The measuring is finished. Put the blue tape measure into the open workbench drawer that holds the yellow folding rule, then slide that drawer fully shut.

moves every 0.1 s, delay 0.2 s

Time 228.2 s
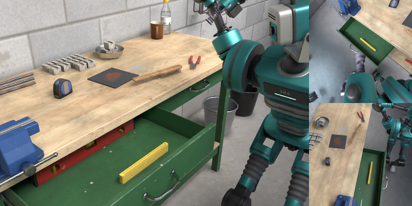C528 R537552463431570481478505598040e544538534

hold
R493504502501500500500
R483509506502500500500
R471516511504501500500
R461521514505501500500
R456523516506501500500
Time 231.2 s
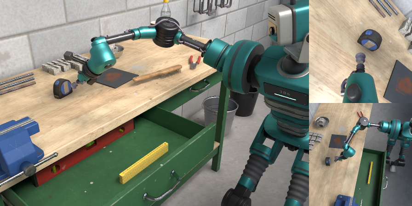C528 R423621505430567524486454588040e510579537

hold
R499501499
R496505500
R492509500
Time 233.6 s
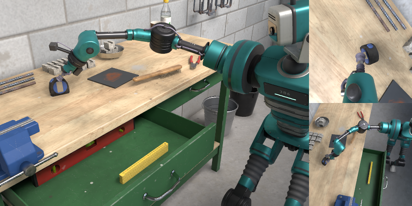C528 R413614513432574498462468587040e509586540

R515498523494492498500
R511499517496495498500
R505500509498498498500
hold
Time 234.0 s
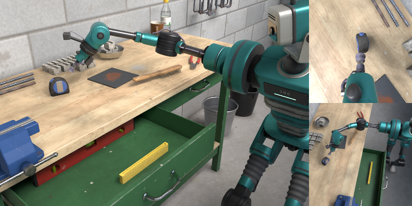C528 R420612523436575483451477584040e514597551

R500500500
hold
R499500500500500500460
R494504500498499500500
R488509500496498499500
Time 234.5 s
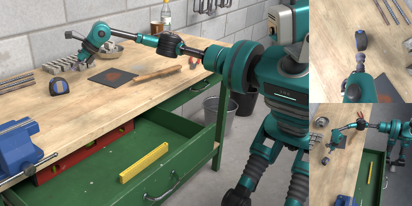C528 R421612523437575482450478584040e514597551

R482515499495497499500
R480519498494496499500
R485516498495498500500
R491511498
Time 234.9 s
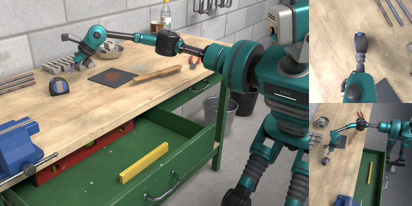C528 R415617523439575475447484583000e510593545

R495506498
R497505498
hold
R499503499
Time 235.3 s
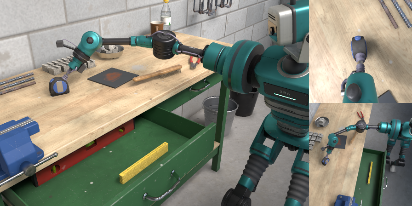C528 R411621522439574472446487583000e509593542

hold
hold
R500493500
R500483500
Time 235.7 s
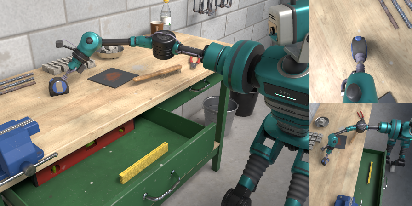C528 R411621522439574472446487583000e509593542

R502474498501499500500
R505471495501499499500
R514470488502498497500
R524472480503498496500e508488511
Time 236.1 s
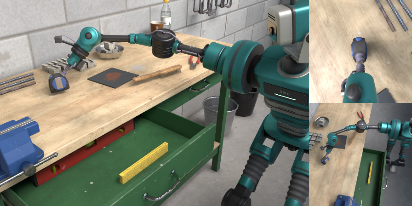C528 R411614522439575472445486582000e508589540

R533482473502498496500e510498519
R538493469502498497500e510508522
R539499467502498497500
R540500466502498497500
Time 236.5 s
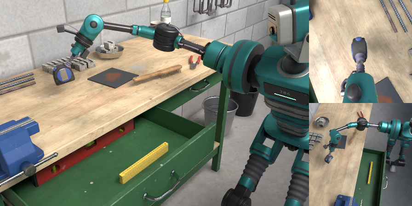C528 R422605512445579473442486580000e512588547

R540501466502498496500
R540500467502498496500
R540500466502498496500
R540501466502498496500
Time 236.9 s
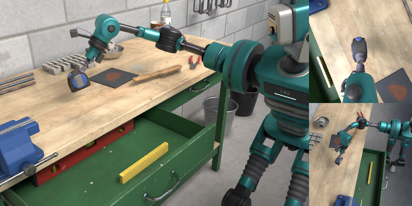C528 R439604497449582475439486578000e514591550

R541501466502498496500
R541501466502498496500
R540501467502498497500
R540502467502497496500e498482488
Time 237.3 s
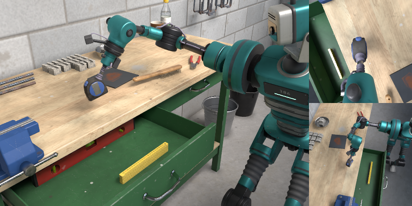C528 R457605482454585476437487576000e514586549

R539506467502497496500
R536514469501497497500
R525529479498497501500
R513543490494496506500
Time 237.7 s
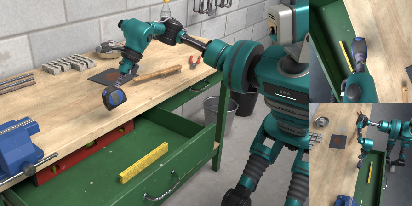C528 R473607468458588478434487574000e513578543

R506550496492495507500
R503551498492495507500
R501551500493496508500
R500550501493497507500
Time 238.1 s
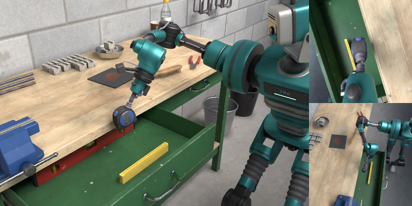C528 R478626463453582468430487571000e512590548

R501550500495497505500
R501549500497498503500
R501539500
R500526500
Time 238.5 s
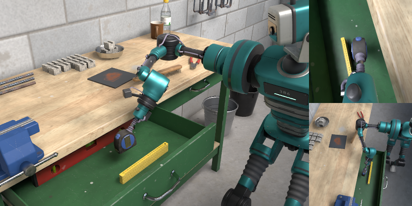C528 R478648463447574459428487568000e512597549

R500516500
R501509500
R501504500
R500501500
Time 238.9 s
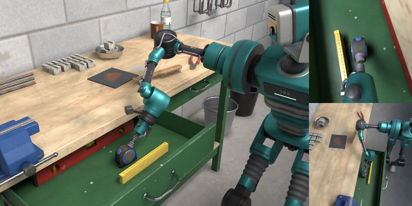C528 R478659463447574458428487568000e510593545

R500501501500500500500
hold
hold
R500500500500500500530
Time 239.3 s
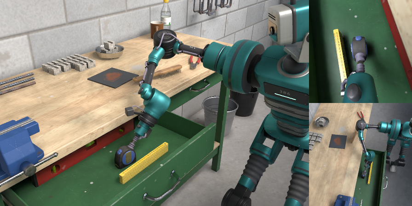C528 R479659463447574458428487568000e510593545

R501499501
hold
hold
hold
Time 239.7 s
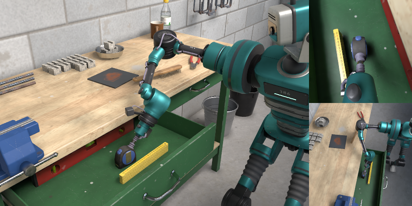C528 R479659464447574458428487568040e510594545

hold
hold
R503488498502500499500
R507476497504501498500
R512466495505501496500
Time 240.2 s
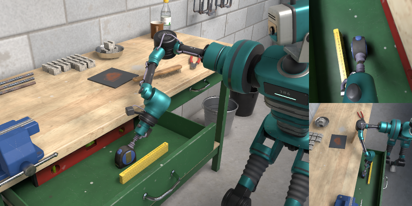C528 R479657463447574459428487568040e511593546

R518461492507500494500
R527466486508500494500
R535476481508501494500
R540486479508501494500
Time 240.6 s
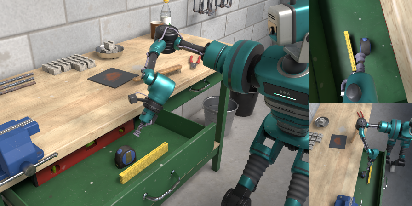C528 R488642460453582467428485567040e510583541

R543492478507501494500
R543495477507501494500
R543496477507500494500e503477452
R542498478508501495500e504483451
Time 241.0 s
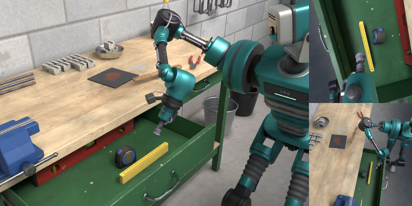C528 R506637450460589478427484567040e510567522

R540503481510501497500e502494451
R535510486513502500500e500505450
R527516492515503502500e501513450
R516524496516503502500e497524457
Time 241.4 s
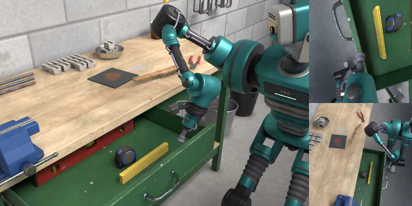C528 R523639441463593493428476565040e511564499

R507530500516503502500e490543466
R500531502515503503500e487551477
R497529503513502503500e490553484
R497523503510501502500e493544491
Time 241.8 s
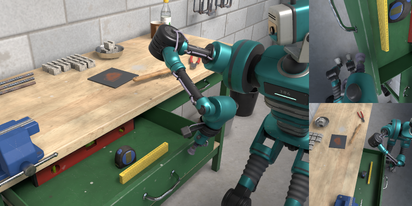C528 R528650441460590517432458561040e508580484

R497517503507501501500
R498509502504501501500e498517499
hold
hold
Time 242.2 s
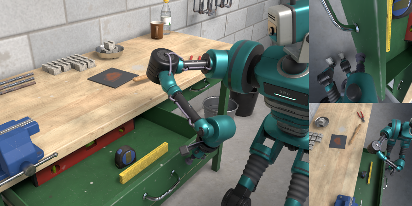C528 R527658442459586529434450556040e506594481

hold
R497500502
R494500505
R491500508
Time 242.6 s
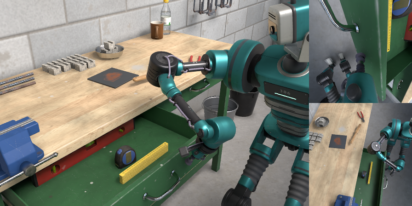C528 R526658442459586529435450557040e505594482

R487500511
R480500516502500502500
R475501521503500504500
R469502526506500507500e494500523
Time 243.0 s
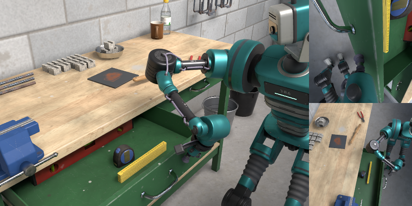C528 R521658446458586529435449556040e504593487

R464503530509501510500e496500520
R462504532511501512500e496497516
R462504532511500513500e499493511
R462504532511500513500e499494511
